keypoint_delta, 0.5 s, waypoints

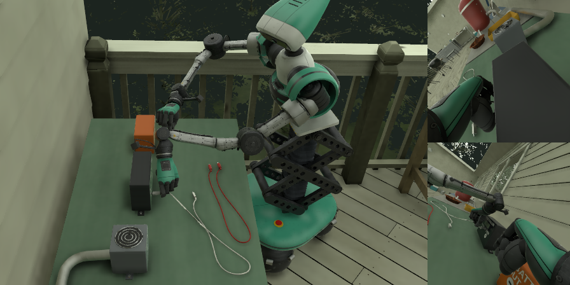R -131 1102 1484, -9 73 -68, -29 -67 -68, 0, tips 21 44 80, 17 47 124, 6 44 75, -10 40 66, -22 38 60. L -133 1172 1198, -2 100 -8, -25 8 97, 0, tips 15 -39 106, 19 -53 108, 7 -45 62, -10 -43 56, -22 -42 51. Base. Camera 1933, 3 61 79, 100 -5 0

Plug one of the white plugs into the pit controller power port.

R500500500t500500500i500500500m500500500r500500500l500500501 L486498503500500500500500500t504486492i503514491m500500501r500501501l500500500 B500500500
